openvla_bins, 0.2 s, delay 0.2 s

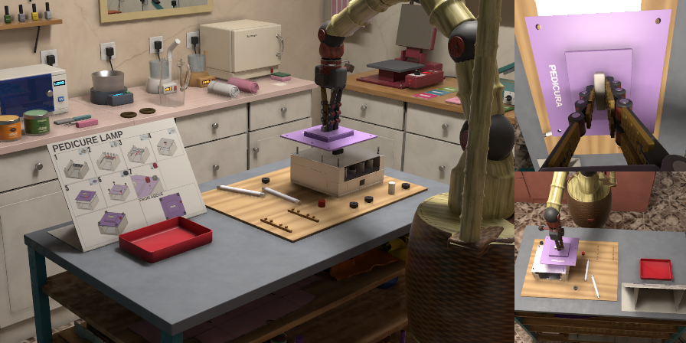R 223 -149 2414, 0 94 33, 67 25 -70, 15. Base. Camera 844, 0 -95 -31

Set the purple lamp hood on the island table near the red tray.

103 140 92 128 128 129 0 128 128 128
